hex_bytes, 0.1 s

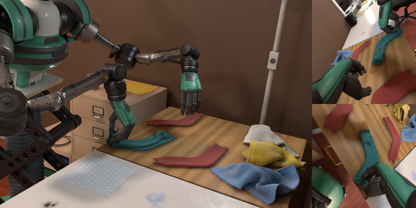R -113 461 985, -47 88 6, 87 48 -11, 0, tips 16 43 122, 22 57 124, 4 55 124, -13 52 122, -28 54 109. L 131 408 1139, 1 100 0, 1 0 100, 42, tips 15 -18 124, 21 -75 125, 4 -75 126, -13 -76 122, -27 -78 109. Base. Camera 670, 2 33 94, 100 -7 0

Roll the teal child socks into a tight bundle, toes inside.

80880F7F28BE803801FFF800800800800800800800800800800800800800800800800800800800800800902800800800800800800800800800800800800800800800800800800
